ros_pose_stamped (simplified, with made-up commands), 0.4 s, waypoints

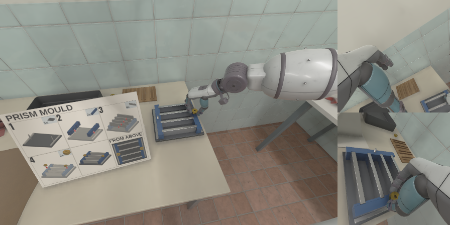R 616 -231 78, -1 0 -100, 70 72 -1, 19, tips 21 36 153, 29 75 154, 6 75 154. L 664 -72 588, 0 0 -100, -100 0 0, 119, tips 22 14 152, 30 -130 154, 6 -130 154. Base. Head -11 49. Camera 202 -16 576, 65 -13 -75, -20 -98 0
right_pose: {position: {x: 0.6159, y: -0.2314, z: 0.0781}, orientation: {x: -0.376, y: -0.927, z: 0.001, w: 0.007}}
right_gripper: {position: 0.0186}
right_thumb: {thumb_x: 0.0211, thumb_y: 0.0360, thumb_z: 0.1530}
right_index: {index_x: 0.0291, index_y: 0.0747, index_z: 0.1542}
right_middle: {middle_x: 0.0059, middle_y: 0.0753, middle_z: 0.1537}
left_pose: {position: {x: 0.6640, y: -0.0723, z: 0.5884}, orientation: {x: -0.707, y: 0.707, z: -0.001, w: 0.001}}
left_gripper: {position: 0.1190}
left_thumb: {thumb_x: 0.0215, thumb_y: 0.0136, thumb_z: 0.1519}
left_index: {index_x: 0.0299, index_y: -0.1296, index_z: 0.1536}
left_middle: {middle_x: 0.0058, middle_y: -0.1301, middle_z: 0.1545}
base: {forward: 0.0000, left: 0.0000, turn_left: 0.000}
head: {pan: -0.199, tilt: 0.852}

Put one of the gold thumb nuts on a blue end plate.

right_pose: {position: {x: 0.6167, y: -0.2296, z: 0.0757}, orientation: {x: -0.593, y: -0.805, z: 0.000, w: 0.005}}
right_gripper: {position: 0.0029}
right_thumb: {thumb_x: 0.0232, thumb_y: 0.0617, thumb_z: 0.1448}
right_index: {index_x: 0.0293, index_y: 0.0598, index_z: 0.1489}
right_middle: {middle_x: 0.0059, middle_y: 0.0680, middle_z: 0.1510}
left_pose: {position: {x: 0.6651, y: -0.0719, z: 0.5884}, orientation: {x: -0.707, y: 0.707, z: 0.000, w: -0.001}}
base: {forward: 0.0001, left: 0.0001, turn_left: 0.000}
head: {pan: -0.198, tilt: 0.853}
